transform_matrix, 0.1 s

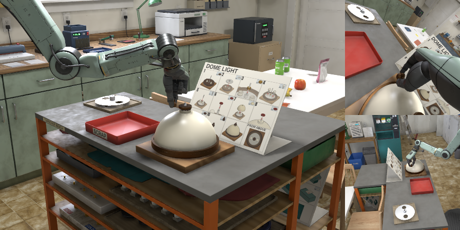R 651 -36 161, -1 0 -100, 62 79 0, 9, tips 19 37 148, 21 76 149, 8 54 76, -13 52 67. Base. Camera 147 -1456 606, 32 90 -31, 94 -33 -1
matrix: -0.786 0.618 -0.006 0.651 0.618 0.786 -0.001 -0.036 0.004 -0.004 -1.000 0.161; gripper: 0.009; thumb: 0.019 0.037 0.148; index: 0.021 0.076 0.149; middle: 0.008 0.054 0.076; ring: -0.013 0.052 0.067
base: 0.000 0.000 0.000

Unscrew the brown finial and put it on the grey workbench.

matrix: -0.726 0.687 -0.003 0.650 0.687 0.726 -0.001 0.003 0.001 -0.003 -1.000 0.128; gripper: 0.000; thumb: 0.021 0.048 0.145; index: 0.022 0.067 0.146
